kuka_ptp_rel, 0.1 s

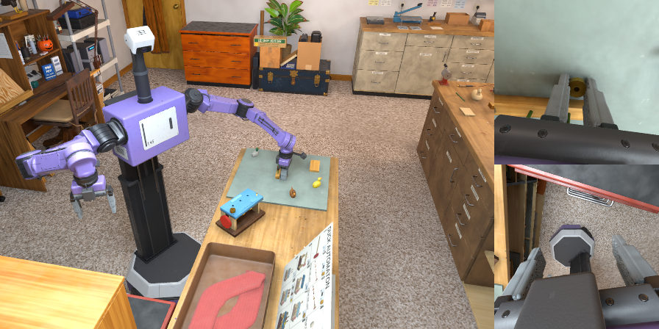R joints 144 85 60 99 -22 -147 109, 418 -481 333, 0 0 -100, -57 -82 0, 94. L joints 50 62 122 81 -76 -100 -112, 529 429 27, 0 0 -100, 38 -92 0, 22. Torso joints 801. Base. Camera 1397 -844 1130, -55 62 -56, 75 66 -1

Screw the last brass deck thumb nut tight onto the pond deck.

L: PTP_REL {A1 1.33, A2 -0.11, A3 -0.54, A4 1.40, A5 0.85, A6 -1.28, A7 3.67}
L: GRIP(0.0)
